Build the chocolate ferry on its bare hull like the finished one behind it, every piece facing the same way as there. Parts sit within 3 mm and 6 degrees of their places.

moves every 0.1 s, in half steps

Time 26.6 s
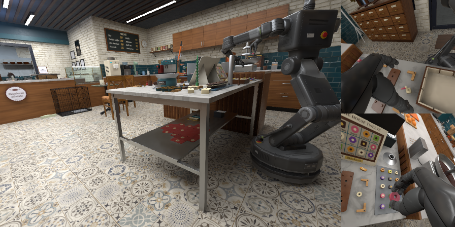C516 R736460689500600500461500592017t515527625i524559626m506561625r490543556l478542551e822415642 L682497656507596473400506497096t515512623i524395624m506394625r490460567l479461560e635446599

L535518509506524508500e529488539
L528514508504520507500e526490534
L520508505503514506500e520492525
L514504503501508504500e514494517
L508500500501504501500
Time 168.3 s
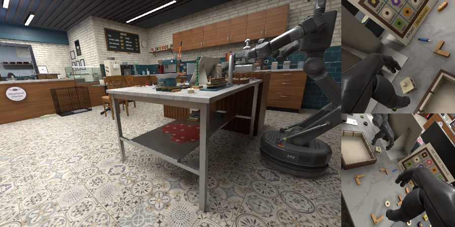C516 R724485674500600500400500509066t515506624i524587625m506587626r490540566l478539559e816473689 L650522648500600499541499409066t515494625i523413625m506412626r490459566l478461560e684471552

L500512494t500496500i500505500m500505500
L498526490
L498540490t500496500i500505500m500505500
L499542496t500496500i500505500m500505500
L501536499t500496500i500505500m500506500
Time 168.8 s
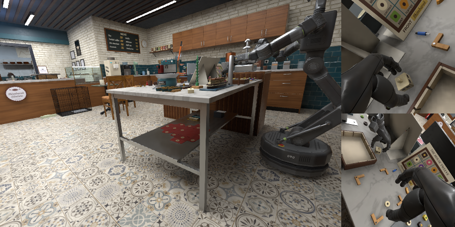C516 R724485674500600500400500509066t515506624i524587625m506587626r490540566l478539559e816473689 L650531647500600499541499409054t515489625i523420625m506420626r490459566l478461560e685473551

L501524499t500496500i500505500m500506500
L501510499t500496500i500505500m500506500
Lt500496500i500505500m500506500
Lt500496500i500505500m500506500
Lt500496500i500505500m500506500
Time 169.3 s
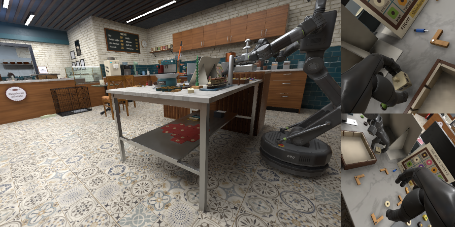C516 R724485674500600500400500509066t515506624i524587625m506587626r490540566l478539559e816473689 L650533647500600499541499409039t515483625i523428625m506429626r490459566l478461560e686475552

Lt500495500i500505500m500506500
Lt500495500i500505500m500506500
Lt500495500i500505500m500506499
Lt500499500i500503500m500501499
L501498499t500494499m500502499
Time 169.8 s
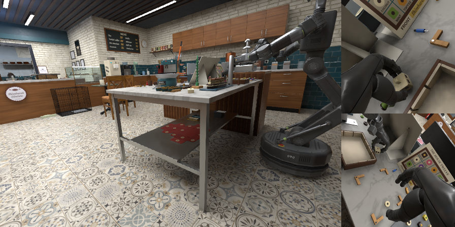C516 R724485674500600500400500509066t515506624i524587625m506587626r490540566l478539559e816473689 L650533647500600499541499409032t515480625i524433626m506434626r490459566l478461560e686475552

Lt501489498i500503499m500504498r500500498l501499498
Lt501486497i499505498m500506498r500500497
Ll501500497
Li499507499m500508498r500500497l501500497
Lr500500497
Lr500500497l500500498
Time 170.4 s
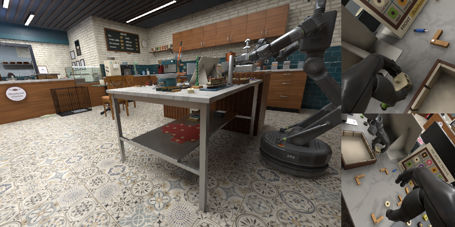C516 R724485674500600500400500509066t515506624i524587625m506587626r490540566l478539559e816473689 L650533647500600499541499409029t515478624i523434626m506435626r490460562l479461556e686475552

L501492499r500500497l500500498
L501482499
L500466497500498500500r500499497l500499498
L497450494
L486432480500494500500e478472479
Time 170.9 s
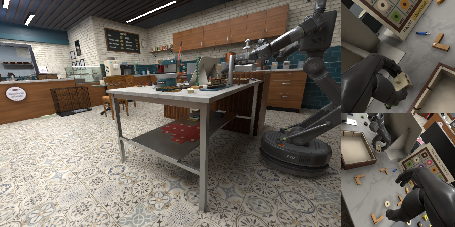C516 R724485674500600500400500509066t515506624i524587625m506587626r490540566l478539559e816473689 L650528647500600499542499409029t515479624i523434626m506435626r490459558l479460553e685473551

L465418461500492500500t501487498r500499499l500499499e471462464
L447414440500490500500
L431420425500490500500
L425428416501488499500r499499499l500499499
L421432412500488500500
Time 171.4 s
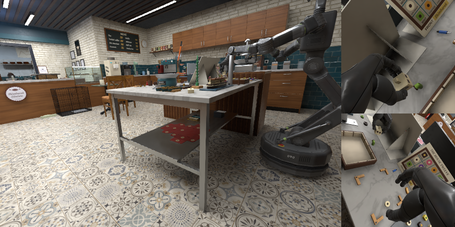C516 R724485673500600500400500509066t515506624i524587625m506587626r490540566l478539559e816473689 L637509632500600500549500413029t515479625i523434626m506435626r490458557l478458551e679464539

L424436409500488500500
L427440406500490500500
L431446399500490500500
L433450393500488500500e492466439
L440458389500488500500
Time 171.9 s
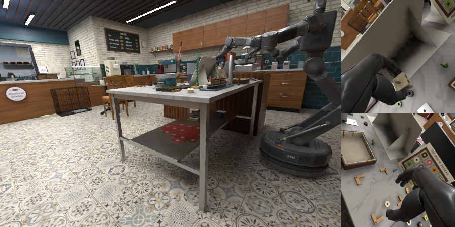C516 R724485673500600500400500509066t515506624i524587625m506587626r490540566l478539559e816473689 L619495607500600500557500418029t515479625i523434626m506435626r490457556l478458551e676457524

L447466385500488500500
L454476378499488499500
L463484375497488500500
L470494373499490501500
L474506372500490500500
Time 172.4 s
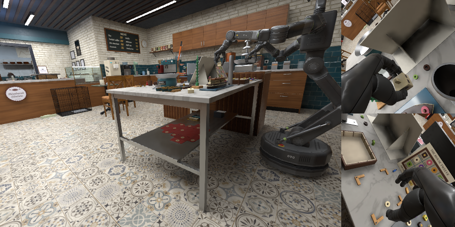C516 R724485673500600500400500509066t515506624i524587625m506587626r490540566l478539559e816473689 L608490577500600499565500424029t515479625i523434626m506435626r490457556l478458551e679452506

L477524377500488500500
L480548386500488500500
L486564414500490500500
L491572444500492500500
L497564475499494501500e508512491
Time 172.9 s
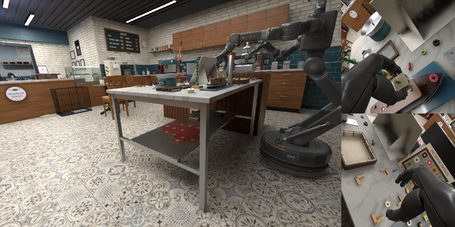C516 R724485673500600500400500509066t515506624i524587625m506587626r490540566l478539559e816473689 L603502552500600500572500430029t515479625i523434626m506435626r490457556l478458551e685453493

L501548490e500508500
L501528499
L503510500500500500500
hold
hold
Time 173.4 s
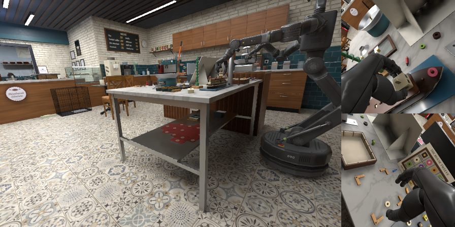C516 R724485673500600500400500509066t515506624i524587625m506587626r490540566l478539559e816473689 L603510551500600499573499431029t515479625i523434626m506435626r490457556l478458551e685454493

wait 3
L503496503
hold
hold
L504496501
hold
hold
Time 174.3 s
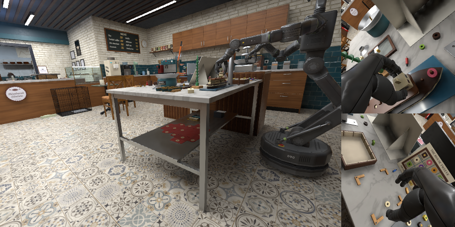C516 R724485673500600500400500509066t515506624i524587625m506587626r490540566l478539559e816473689 L603510551500600499573499431029t515479625i523434626m506435626r490457556l478458551e685454493

hold
L500500497501500501500
L499504496
L499506496501500501500
L501506499
L503506500
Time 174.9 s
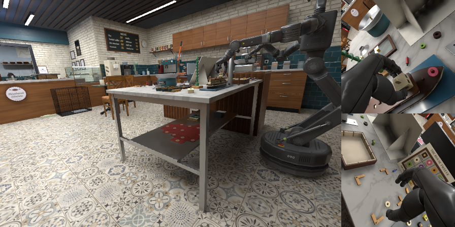C516 R724485673500600500400500509066t515506624i524587625m506587626r490540566l478539559e816473689 L603511551500600500573501431029t515479625i523434626m506435626r490457556l478458551e686455493

L503506500
L503506500t502487498i500506498m500506498
L503506500
hold
hold
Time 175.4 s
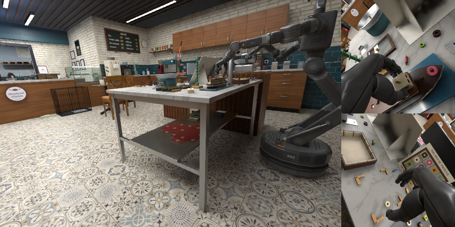C516 R724485673500600500400500509066t515506624i524587625m506587626r490540566l478539559e816473689 L603513551499600500573501431029t516479625i524434626m507435626r490457556l478458551e686455493

R503484500 Lt501489498i499505498m499505498
R503466500 L503496500t500496499i500502499m500502499
R503434500 Lt500501500i500499500m500499500
R503410500 L503494500t500501500
R503388500 L503486500t500502500i500498500m500498500
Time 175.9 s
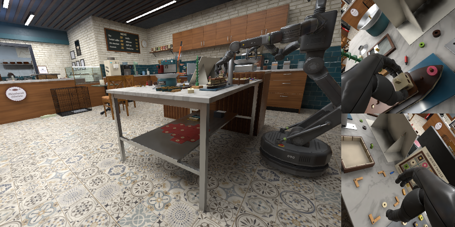C516 R724474673500600500400500509066t515506624i524587625m506587626r490540566l478539559e812468690 L603513551500600500573501431032t515481625i524433625m507434626r490457556l478458551e686455493

R503382500 L503476500t500502500i500498500m500498500
R503390500 L501458501t500505500i500494500m500494500r500500501l500500501
R503410500 L501440501t500504500i500493500m500491500r500500503l501502503
R504436501 L506410503500502500500t500500499r500501503l501503504
R504458501e494464509 L509388506500504500500t500497500m500497499r500502507l500501503
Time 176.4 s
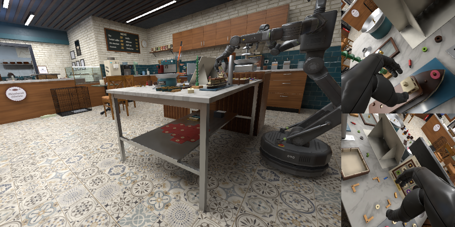C516 R724450673500600500400500509066t515506624i524587625m506587626r490540566l478539559e802454693 L603502551499600500572501431045t515485625i524425625m507425626r490458559l478460554e685452492

R504478501 L514372514500506500500i499499500l500500502
L522372524500506500500r500500504l500500502
L533376538500506500500r500500502
L545384549500506500500r500500502l500500502
L557400564500508500500l501500502e485476521
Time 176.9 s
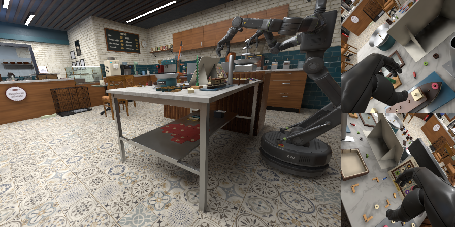C516 R724448673500600500400500509066t515506624i524587625m506587626r490540566l478539559e803451694 L609472558499600500569501428042t515482625i523425625m507425625r490460565l478460557e683445493

L569412578500508500500
L576436588500506500500l501500501
L585452596501506499500l500500501
L586472598500506497500
L588482599499506499500l500501501
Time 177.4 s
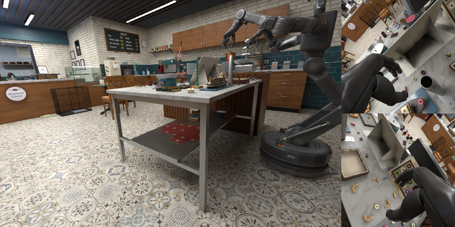C516 R724448673500600500400500509066t515506624i524587625m506587626r490540566l478539559e802451694 L627457580500600500565501424042t515482625i523425625m507425625r490460566l478460559e679443501

L588492602500506500500
L591496602500508500500e483504564
L592502603500508500500e484504568
L589506601500506500500
L589518601500506500500
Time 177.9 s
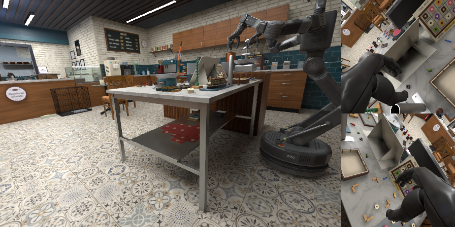C516 R724448673500600500400500509066t515506624i524587625m506587626r490540566l478539559e802451694 L648457606500600500560500420042t515482625i523425625m507425625r490460566l478461560e674444518

L586524601501506499500
L585534596501506499500
L583542595500506500500
L582552591500508500500
L578558589501508501500
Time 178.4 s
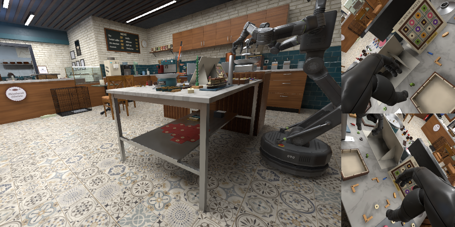C516 R724448674500600500400500509066t515506624i524587625m506587626r490540566l478539559e802451694 L668466631500600500556500417042t515482625i523425625m507425625r490460566l478461560e674450539

L576566585501506501500e519530575
L573570582500506500500e524530570
L572574581500506500500e528532572
L572576581501506499500
L572576581503506500500
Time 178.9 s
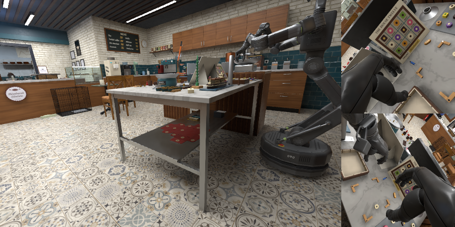C516 R725448674500600500400500509066t515506624i524587625m506587626r490540566l478539559e802451694 L685485653500600499551499414042t515482625i523425625m507425625r490460566l478461560e680458557

L570574580501506501500
L570576580501506501500
L572576581500508500500
L570574580
L570574580501506501500e566520570
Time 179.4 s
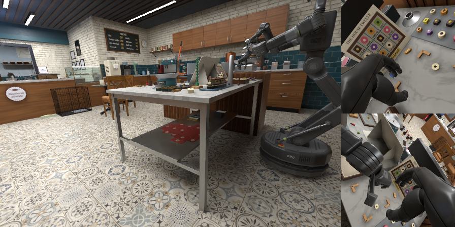C516 R725448674500600500400500509066t515506624i524587625m506587626r490540566l478539559e802451694 L703504674500600499546499411042t515482625i523425625m507425625r490460566l478461560e693466576

L569576578503506500500e567508568
L566574573503506500500e562486568
L552570559503506500500e553478560
L535562542501504501500e545480546
L517550522e533494529
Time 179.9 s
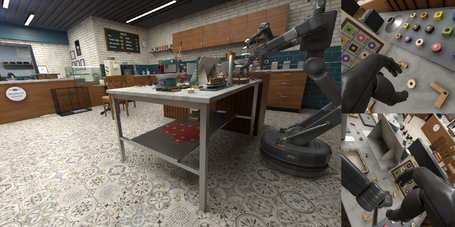C516 R725448674500600500400500509066t515506624i524587625m506587626r490540566l478539559e802451694 L717523691500600500541500409042t515482625i523425625m507425625r490460566l478461560e708464592

L507534510
L500516500501500499500
hold
hold
hold
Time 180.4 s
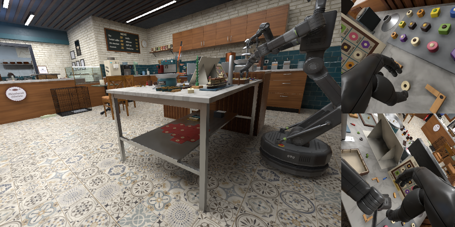C516 R725448674500600500400500509066t515506624i524587625m506587626r490540566l478539559e802451694 L718527693500600500541500409042t515482625i523425625m507425625r490460566l478461560e710465594

hold
hold
L499498496
L497498494
hold
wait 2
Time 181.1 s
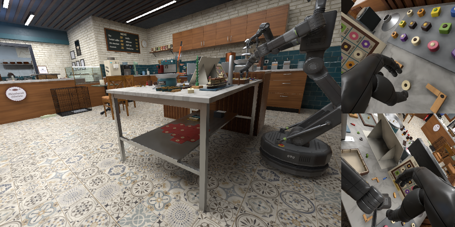C516 R725448674500600500400500509066t515506624i524587625m506587626r490540566l478539559e802451694 L717528692500600500541500409042t515482625i523425625m507425625r490460566l478461560e710465593

L501508493t500497499i500501500
L500518489t500493499i500503500m500503500r500500499l501500499
L498526490t500498500i500501500m500501500r501500500l501500500
L499528496501502501500t499501500
L500524497r500500501
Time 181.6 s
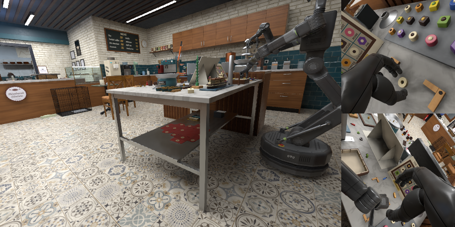C516 R725448674500600500400500509066t515506624i524587625m506587626r490540566l478539559e802451694 L717533691500600500541500409038t515479624i523426625m507426625r491460566l479461559e710468592

L500518497
Lt500501500
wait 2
L499502496t501498500i500503500m500502500
Lt500496500i500505500m500505500
hold
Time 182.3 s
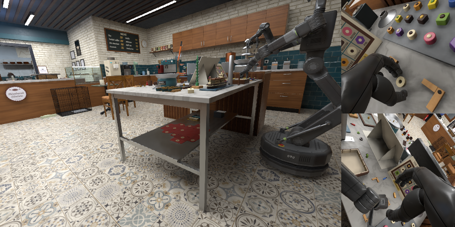C516 R725448674500600500400500509066t515506624i524587625m506587626r490540566l478539559e802451694 L717535691500600500540500409037t515480624i523428625m507428625r490460566l479461560e711469592

Li500505500m500505500
Lt501496500i500505500m500505500
Lt501495500i500505500m500505500
Li500506500m500505500
Lt500494500i500506500m500505500
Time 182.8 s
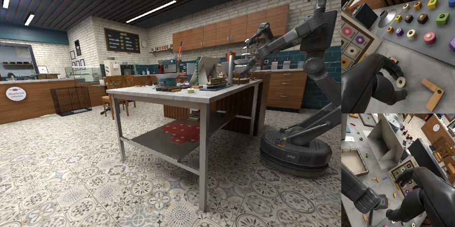C516 R725448674500600500400500509066t515506624i524587625m506587626r490540566l478539559e802451694 L717535691500600500540500409028t515478625i524435626m507436625r490460566l479461560e711469592

Li500506500m500505500
Lt500493500i500506500m500505500
Lt501492500i500506500m500505500
Lt501494499i500506499m500505500
Lt501493499i500502499m500501500
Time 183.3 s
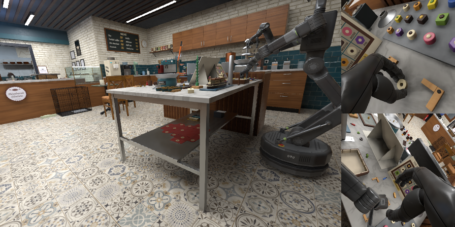C516 R725448674500600500400500509066t515506624i524587625m506587626r490540566l478539559e802451694 L717534691500600500540500409019t514477625i524443626m507443626r490460566l479461560e711469593

Lt501489498i499503499m499502499r500500499l500500499
Lt501484496i499505498m499503497r500500497l500500498
Lt502482496i499506498m500504497l501500497
Lm500504498r500500497
Li498507497m500505498r500500497l501499497
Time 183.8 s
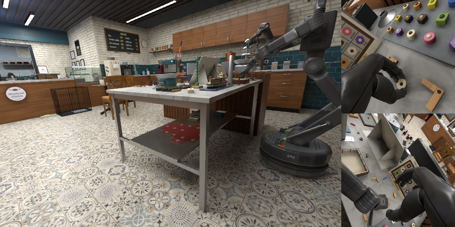C516 R725448674500600500400500509066t515506624i524587625m506587626r490540566l478539559e802451694 L717535691500600500540500409018t514475625i524443626m506443625r490460563l479461557e711469593

Lr500500497
Lr500500497l500500498
Lr500500497l500500498
hold
L497502497r500499497l500499498
L497492497
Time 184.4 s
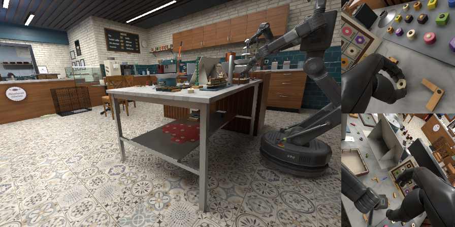C516 R725448674500600500400500509066t515506624i524587625m506587626r490540566l478539559e802451694 L717535691500600500540500409018t514475625i524442625m506443625r490460558l479460553e711469593

L496480496
L494458494t501486497i499507498m500504499r499499499l500499499
L494440489t501488497m500503499
L484416476500502500500i499507498r499498499e452462481
L468400461500504500500m499504498e435452470
